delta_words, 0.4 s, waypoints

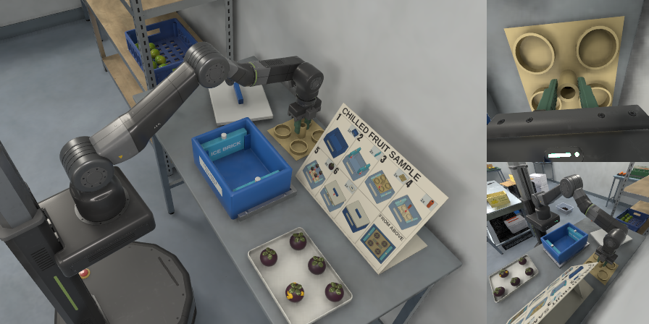R 213 1087 1148, 0 100 0, 84 0 54, 32. Base. Camera 1130, 0 74 67, 100 0 0

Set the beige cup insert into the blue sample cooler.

R up 18 near 1 tipaway 0 close 32 B500500500
